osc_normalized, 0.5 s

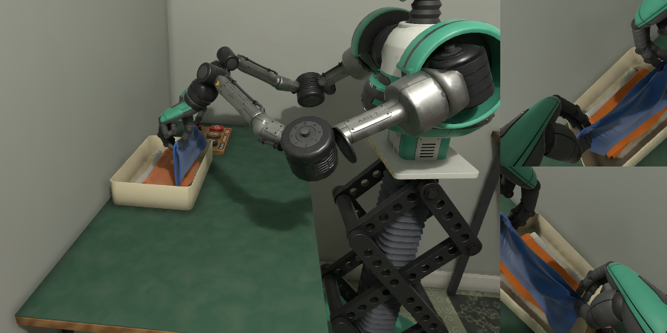R 581 -205 159, 0 -2 -100, 99 12 0, 4, tips 17 41 122, 24 62 125, 6 60 125, -10 43 56, -22 42 51. L 593 -16 161, 1 0 -100, -98 21 0, 4, tips 16 -41 122, 24 -60 125, 6 -60 124, -10 -43 56, -22 -42 51. Base. Camera 396 909 557, 0 -90 -44, -100 -2 4

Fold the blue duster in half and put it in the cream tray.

[0.039, 0.003, -0.104, 0.000, 0.000, 0.000, 1.00, 0.000, 0.000, 0.000, 0.000, 0.000, 0.000, 0.000, 0.000, 0.000, 0.000, 0.000, 0.000, 0.000, 0.000, 0.000, 0.038, -0.002, -0.090, 0.000, 0.000, 0.000, 1.00, 0.000, 0.000, 0.000, 0.000, 0.000, 0.000, 0.000, 0.000, 0.000, 0.000, 0.000, 0.000, 0.000, 0.000, 0.000, 0.000, 0.000, 0.000]
